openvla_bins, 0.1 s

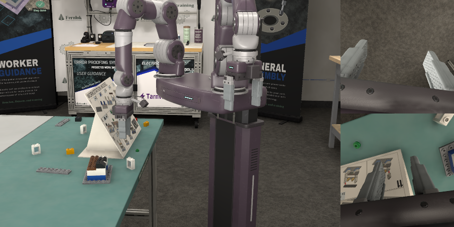R -182 81 1694, -1 97 24, -20 23 -95, 44. L 208 -28 1213, 0 97 24, 84 -13 53, 94. Base. Camera 1360, 0 -97 -25

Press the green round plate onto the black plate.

135 127 144 128 135 131 118 128 128 128 128 128 128 255 128 128 128
